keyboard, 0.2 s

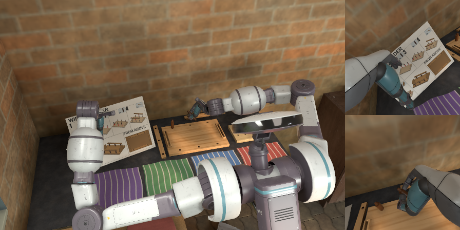R 94 1156 1408, -61 79 11, 24 5 97, 5, tips 25 39 133, 27 73 135, 9 56 81. L -363 1014 1122, 0 100 0, 22 0 -97, 119, tips 21 14 152, 30 -130 154, 6 -130 154. Base. Camera 1261, -1 63 77, 100 1 0

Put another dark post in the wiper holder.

R> a5 r2 w3 i2 q3 j6 x5
